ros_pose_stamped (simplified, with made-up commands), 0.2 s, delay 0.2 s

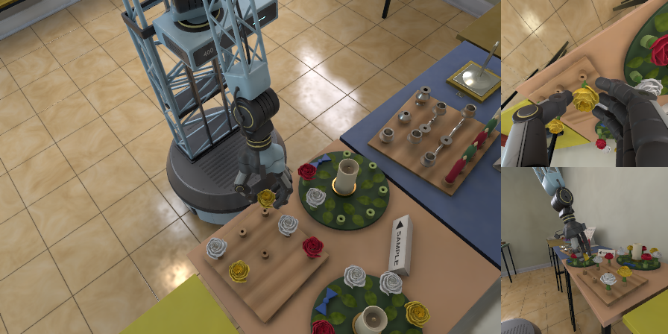R 607 -218 917, 23 -16 -96, 58 82 0, 43, tips 0 -32 176, 30 27 177, 0 34 178, -30 27 177. Camera 999 -500 1825, -45 29 -84, 65 76 -9
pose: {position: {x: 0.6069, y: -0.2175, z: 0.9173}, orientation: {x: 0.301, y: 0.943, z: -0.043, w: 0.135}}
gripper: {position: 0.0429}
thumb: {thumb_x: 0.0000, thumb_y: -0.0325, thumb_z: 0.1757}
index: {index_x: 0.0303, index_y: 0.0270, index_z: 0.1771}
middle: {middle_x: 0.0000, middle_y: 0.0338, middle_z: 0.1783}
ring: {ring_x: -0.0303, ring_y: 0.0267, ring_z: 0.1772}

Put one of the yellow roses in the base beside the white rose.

pose: {position: {x: 0.6718, y: -0.1619, z: 0.9616}, orientation: {x: 0.300, y: 0.944, z: -0.043, w: 0.133}}
gripper: {position: 0.0278}
thumb: {thumb_x: 0.0000, thumb_y: -0.0267, thumb_z: 0.1743}
index: {index_x: 0.0303, index_y: 0.0267, index_z: 0.1770}
middle: {middle_x: 0.0000, middle_y: 0.0266, middle_z: 0.1767}
ring: {ring_x: -0.0303, ring_y: 0.0270, ring_z: 0.1772}
